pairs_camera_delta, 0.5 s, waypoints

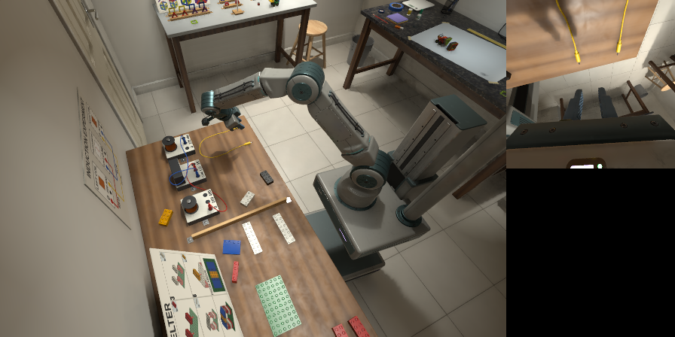R -57 -195 1124, 42 17 89, -39 -85 35, 26. Base. Camera 957, 0 -58 -82

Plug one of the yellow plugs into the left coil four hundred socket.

position x=+22 y=+56 z=+89 rotation rx=-4.7 ry=+15.1 rz=-11.0 | base forward=+0 left=+0 turn_left=+0.0
